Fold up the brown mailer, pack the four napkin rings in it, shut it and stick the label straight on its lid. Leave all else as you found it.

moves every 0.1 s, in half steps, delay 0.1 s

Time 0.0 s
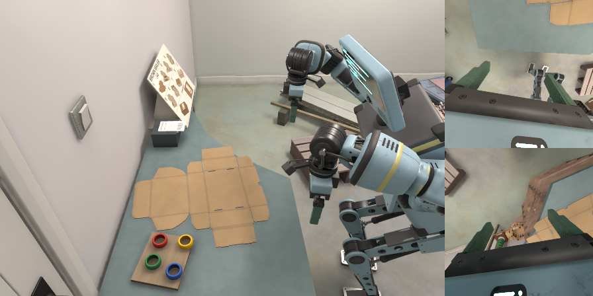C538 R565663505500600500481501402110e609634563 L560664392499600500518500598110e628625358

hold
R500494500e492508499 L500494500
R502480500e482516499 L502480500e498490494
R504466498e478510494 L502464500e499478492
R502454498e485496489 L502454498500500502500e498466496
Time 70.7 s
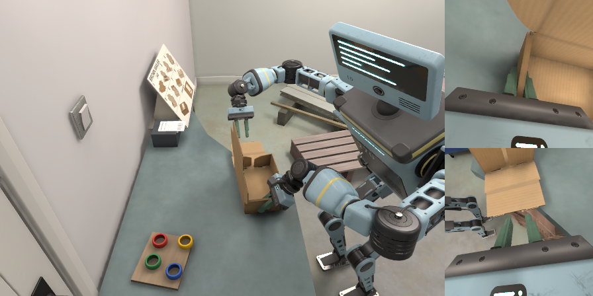C538 R519705522509570429401499486026e581664599 L527709426437578498486491599009e598654361

R505544462e483504489
R506514452500500500495
R503500466
R501500488500500500495
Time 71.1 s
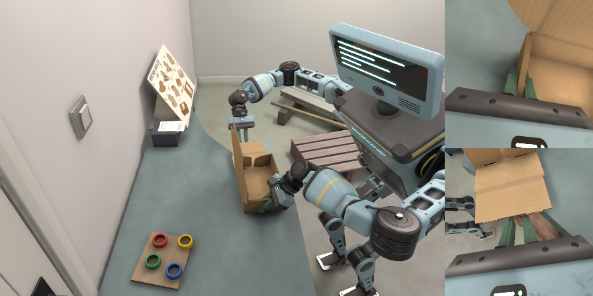C538 R521712514510571430401500486016e578665598 L527709426437578499486490599009e599654361

hold
R498500500500500500497
hold
R498502500500500500497
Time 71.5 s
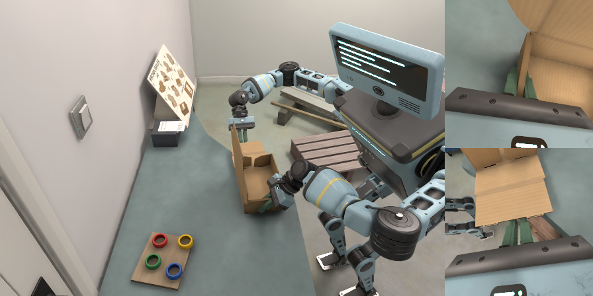C538 R521712514510571430401500486007e578665597 L527709426437578499486490599009e599654361

hold
R500500500 L498512500500498506490
R501490492500494506500
R502472480501484518500
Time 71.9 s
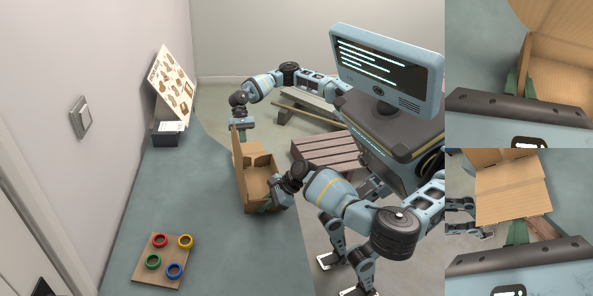C538 R521711514509571430401498484000e577665597 L527709426437578498486491599009e598654361

R500466470500478524500 L498512500500498504500
R501472468500476526500 L498512502496498504500
R498482470498474526500 L496512504492500503500
R498492470498474526500 L496512504494500504500e491494515
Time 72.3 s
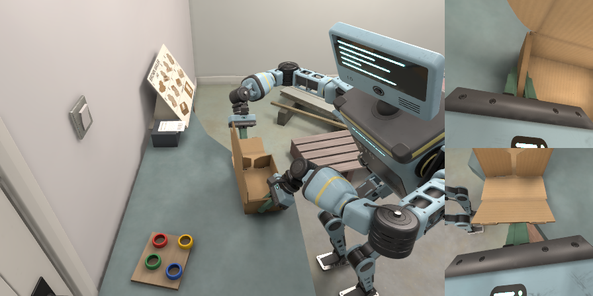C538 R521705509508572431406481470000e576665596 L527709426437578495486494599009e598654362

R498498470500476526500 L498512504494500506500e493500509
R498498470500476526506 L498512504494500504500e493502509
R498498470500474526500
R496498470500474526508
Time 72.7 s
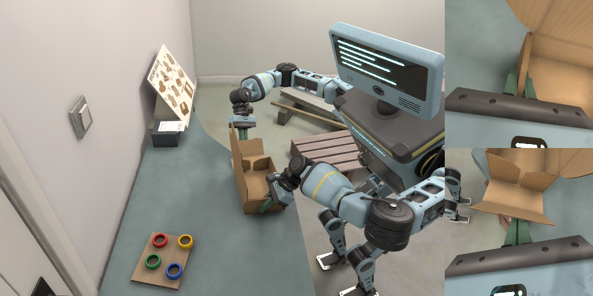C538 R520703503506574432421462452002e572665593 L527709426438578490485501599009e596651365

R498500480502474524500
R499496484502474526505 L498512506
R499494486504474526500
R497492486504474524507
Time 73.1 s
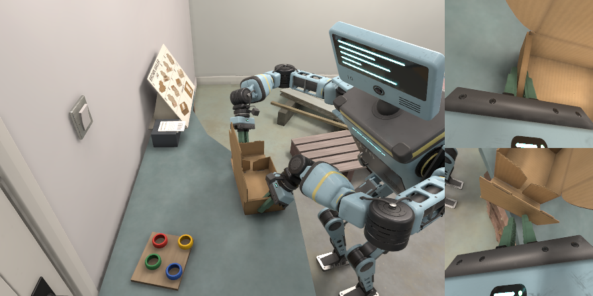C538 R520702499504576435441449437014e570665591 L527709426438578490485501599009e596651365

R497492486504476524500
R497492488506476527510
R499490486506474525500
R499486484508474525510
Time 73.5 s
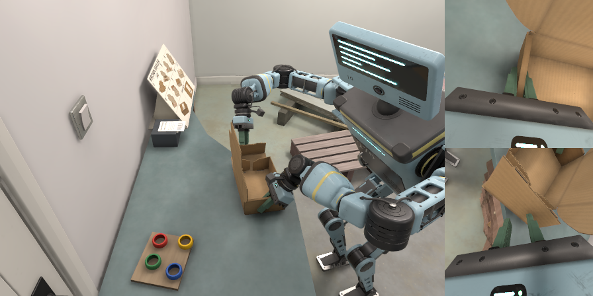C538 R520700497501579438461444427031e569665590 L527709426438578490485501599009e596651365

R499484482508474525500
R497482482508474525509
R497482482510476523500
R499482482510476523506
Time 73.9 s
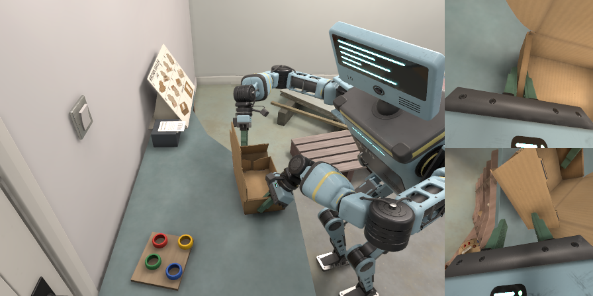C538 R519696493498583444490444418050e565664586 L527709427438578491486501599009e596651365

R500482476510476525500
R498482470510476525504
R497482466512480525500
R497484466512484527500
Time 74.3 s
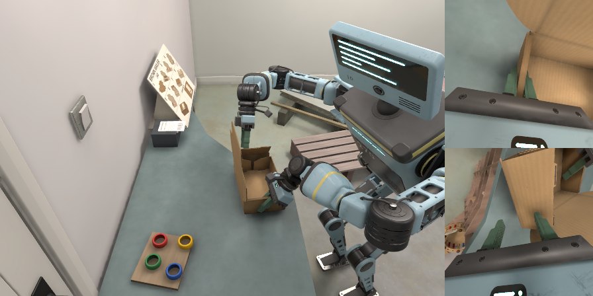C538 R519692488492586449512450414060e561662582 L527709427438578491486500599009e596651365

R496492470516492527500e482482476
R496500474520500526500
R498508474522506526500
R500518472522510526500
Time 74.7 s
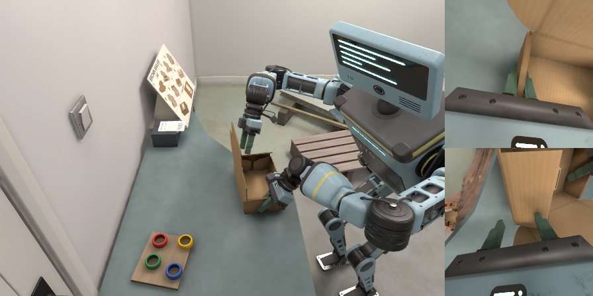C538 R519691481474589462525468408060e555658574 L527709427438578491486500599009e596651365

R502526472522512526500
R504530478522512524500
R505530488522512524500
R506532496524514522490
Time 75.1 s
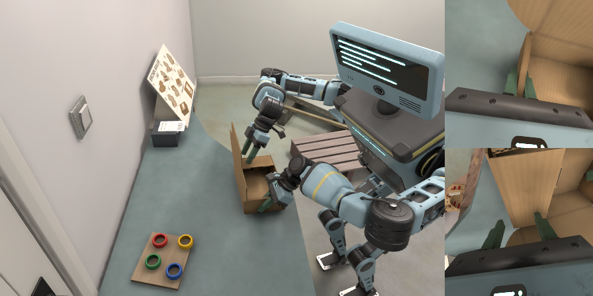C538 R520697476454586480520488403060e550658564 L527709427438578491486500599009e596651365

R506532502524516520500
R506532506523516520471
R503534512521514516500
R499538516517512509500
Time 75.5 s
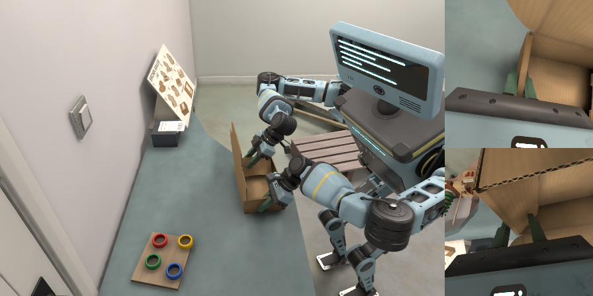C538 R521703477440580500509507401030e546659554 L527709427438578491486500599009e596651365

R497532514512510503500
R497520512506506498478
R499516512504502498500
R499518512506502496490
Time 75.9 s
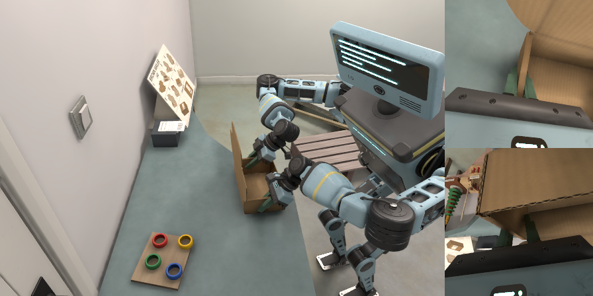C538 R521705480437578503507509401013e546660554 L527709426438578491487501599009e596651364

R496516504504502496494
R496512504498498498493
R496510502492494499494
R494510502492496501495e507500519
